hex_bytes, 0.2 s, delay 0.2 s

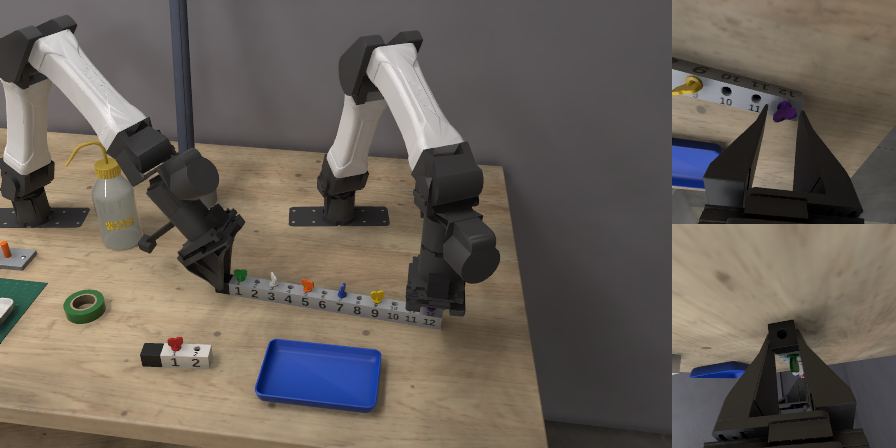R -187 690 832, 59 79 -14, 22 0 97, 25. L 160 666 755, 0 100 -1, 99 0 -14, 32. Camera 710, 1 57 82, 100 -1 0

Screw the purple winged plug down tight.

800800800800800800CF080A8178077FA80923E913
